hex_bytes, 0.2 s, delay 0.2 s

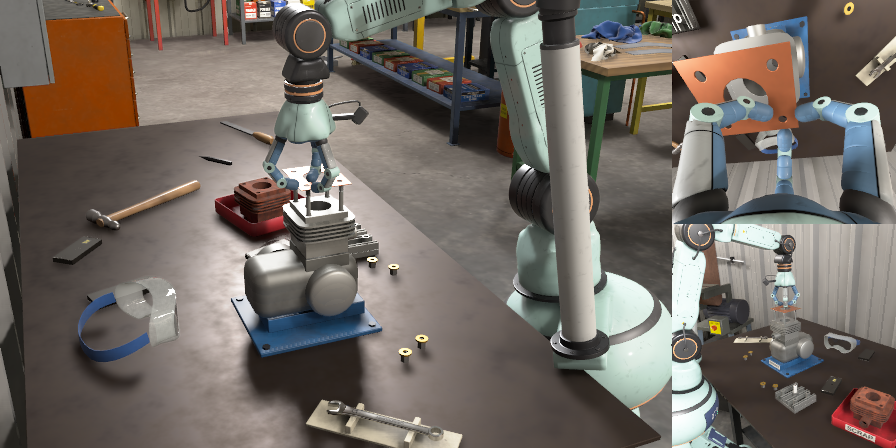R -48 454 1146, 1 100 2, -30 3 -95, 27, tips 0 -22 132, 19 11 132, -18 11 131. Base. Camera 711, 0 41 91, 100 0 0

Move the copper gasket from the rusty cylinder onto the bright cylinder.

7FF805843800800800D60800800800800800800800800800800800800
